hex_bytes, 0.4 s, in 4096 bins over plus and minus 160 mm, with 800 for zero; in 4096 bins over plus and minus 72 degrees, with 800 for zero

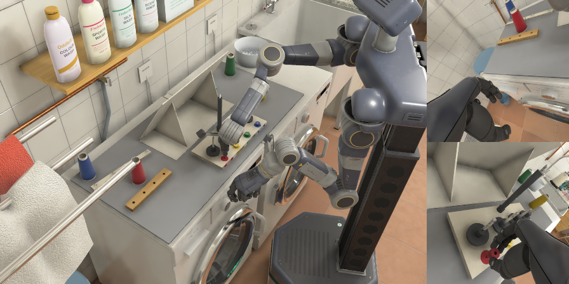R 45 1161 1144, 0 100 0, 1 0 100, 12, tips 14 32 124, 24 60 125, 6 59 125, -10 43 56, -22 42 51. L 106 1119 893, 0 100 0, 98 0 18, 51, tips 15 -14 124, 24 -80 125, 7 -80 125, -10 -40 66, -21 -39 60. Base. Camera 1229, 0 70 72, 100 0 0

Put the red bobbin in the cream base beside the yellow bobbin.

8037F6823800800800FFF80080080080080080080080080080080080080080080080080080080080080079F800800800800800800800800800800800800800800800800800800
